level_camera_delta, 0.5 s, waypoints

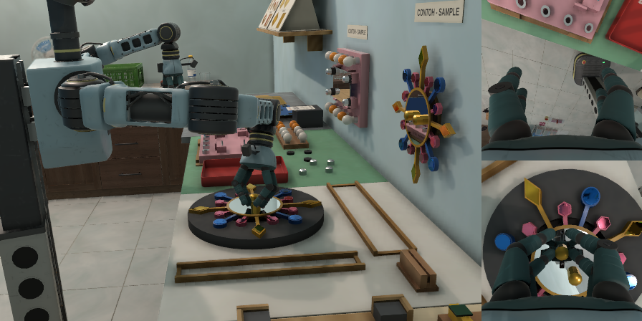R 11 427 1066, -17 91 -38, -91 0 41, 15, tips 19 -16 130, 19 15 130, -19 18 131, -19 -18 131. L -244 261 1649, 0 100 0, 34 0 -94, 112, tips 19 66 131, 19 -66 131, -19 -66 131, -19 66 131. Base. Camera 488, -1 29 96, 100 4 0

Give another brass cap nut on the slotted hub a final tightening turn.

R500500500500500500485t500514494i500478489m500472486r500528486 L500500500500500500500 B500500500
